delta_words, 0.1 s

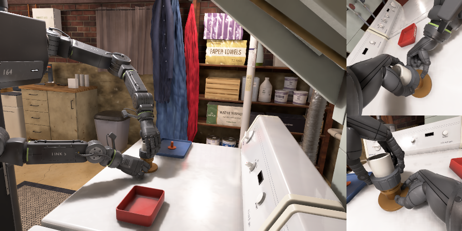R -99 411 836, 36 63 69, 90 -3 -44, 11, tips 19 23 103, 16 55 103, 5 37 62, -8 34 54, -18 33 49. L -90 352 862, 0 100 2, -40 -2 92, 52, tips 11 -8 105, 18 -73 105, 3 -73 105, -11 -67 102, -23 -67 92. Base. Camera 424, 1 23 97, 100 -3 0

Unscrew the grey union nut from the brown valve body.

R left 1 down 16 away 1 tipnear 1 tipleft 2 open 9t494494501i497507502m500500499r500500500l500500500 L right 2 down 1 near 2 tipnear 1 ccw 33 close 15t502489499i500508500m500505500r500501500l500499499 B500500500
